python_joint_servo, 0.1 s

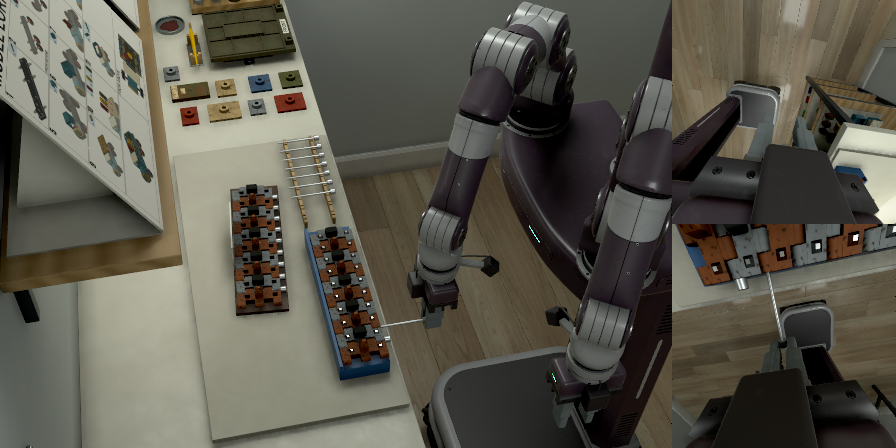R joints -48 34 28 84 -1 34 49, 347 132 51, 1 0 -100, 0 -100 0, 11. L joints 55 3 25 122 0 31 34, 221 419 144, 0 -1 -100, 100 -1 0, 30. Torso joints 727. Base. Camera 721 1076 1331, -15 -68 -72, -98 21 0
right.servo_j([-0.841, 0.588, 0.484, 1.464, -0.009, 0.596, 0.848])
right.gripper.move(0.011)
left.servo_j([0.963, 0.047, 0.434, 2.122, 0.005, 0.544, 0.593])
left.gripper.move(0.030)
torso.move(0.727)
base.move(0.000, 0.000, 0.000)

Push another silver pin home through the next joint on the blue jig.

right.servo_j([-0.837, 0.592, 0.481, 1.458, -0.009, 0.600, 0.843])
right.gripper.move(0.000)
